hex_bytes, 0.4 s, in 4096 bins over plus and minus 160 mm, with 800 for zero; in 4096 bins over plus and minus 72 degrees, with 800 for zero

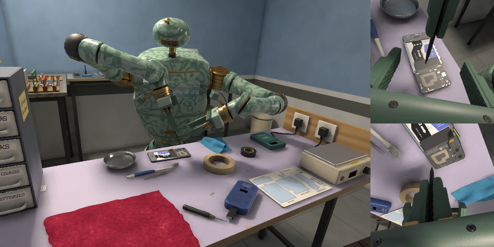R -27 299 783, 36 93 -8, -7 12 99, 5. L 37 302 778, -86 50 9, 11 2 99, 82. Base. Camera 419, 2 34 94, 100 -5 0

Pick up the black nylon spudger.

99880F8338667D9465FFA78C84A8FE8DA6797552E6800800800
